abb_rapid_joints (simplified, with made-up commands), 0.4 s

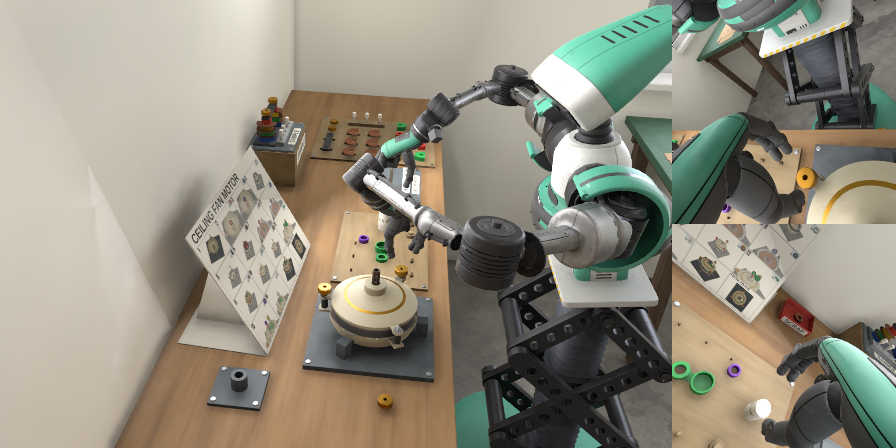R joints 98 75 -85 136 61 -75 64, 442 -209 150, 0 1 -100, 100 1 0, 51, tips 15 14 124, 23 80 125, 6 80 125, -10 40 66, -22 39 60. L joints 106 41 -96 95 132 -89 -91, 412 96 150, 1 2 -100, 81 58 2, 42, tips 15 -18 124, 23 -76 126, 6 -75 126, -10 -40 66, -22 -39 59. Torso joints 235. Base. Camera 455 1283 926, 7 -85 -52, -99 -10 3
T_ROB_R: MoveAbsJ [97.7,75.4,-84.7,135.8,61.2,-75.3,63.5], v10, fine, tool0;
T_ROB_R: g_MoveTo 51.4;
T_ROB_R: Set_thumb [14.8,13.6,124.4];
T_ROB_R: Set_index [23.3,80.0,125.5];
T_ROB_R: Set_middle [6.4,80.0,125.3];
T_ROB_R: Set_ring [-9.9,39.8,66.1];
T_ROB_R: Set_little [-21.7,39.1,59.5];
T_ROB_L: MoveAbsJ [105.9,41.1,-96.0,95.5,132.1,-89.4,-90.6], v10, fine, tool0;
T_ROB_L: g_MoveTo 42.1;
T_ROB_L: Set_thumb [15.3,-18.4,124.1];
T_ROB_L: Set_index [23.3,-75.5,125.6];
T_ROB_L: Set_middle [6.2,-75.4,125.6];
T_ROB_L: Set_ring [-9.7,-40.0,65.7];
T_ROB_L: Set_little [-21.7,-38.9,59.3];
Set_torso [234.6];
Set_base [0.0,0.0,0.0];

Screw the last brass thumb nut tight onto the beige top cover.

T_ROB_R: MoveAbsJ [97.6,75.4,-84.7,135.8,61.2,-75.3,63.5], v10, fine, tool0;
T_ROB_R: g_MoveTo 51.2;
T_ROB_R: Set_thumb [14.8,14.1,124.4];
T_ROB_R: Set_index [23.3,79.6,125.5];
T_ROB_R: Set_middle [6.3,79.3,125.4];
T_ROB_R: Set_ring [-9.9,39.8,65.8];
T_ROB_R: Set_little [-21.6,39.1,59.1];
T_ROB_L: MoveAbsJ [108.9,57.3,-95.9,101.1,132.1,-86.6,-80.9], v200, fine, tool0;
T_ROB_L: Set_thumb [15.4,-18.0,124.3];
T_ROB_L: Set_middle [6.2,-76.2,125.2];
T_ROB_L: Set_ring [-9.7,-40.0,65.9];
T_ROB_L: Set_little [-21.5,-38.8,59.1];
Set_base [0.0,-0.1,0.0];
